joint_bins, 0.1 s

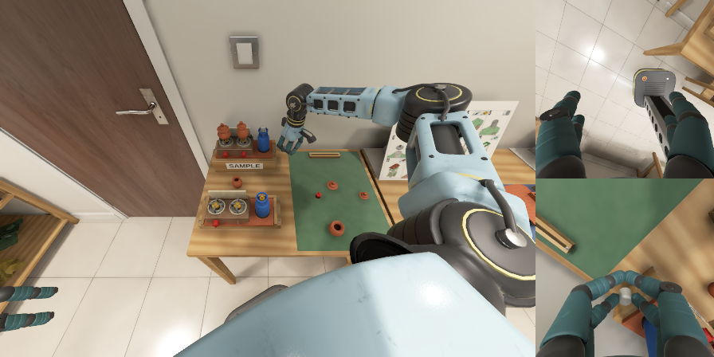R joints 95 58 -110 82 -87 70 98, 541 -359 97, 9 1 -100, -28 96 -1, 0, tips 18 -6 129, 19 6 128, -19 16 131, -19 -14 131. L joints 141 99 -118 140 -77 110 -45, 291 330 258, 0 0 -100, 0 -100 0, 112, tips 19 66 131, 19 -66 131, -19 -66 131, -19 66 131. Torso joints 705. Base. Head -28 53. Camera 118 -35 595, 53 -29 -80, -47 -88 0

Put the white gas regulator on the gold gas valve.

133 133 131 142 129 134 122 0 128 125 129 128 133 130 128 133 130 128 124 130 128 128 128 128 128 128 128 255 128 128 128 128 128 128 128 128 128 128 128 128 128 128 128 128 128 128
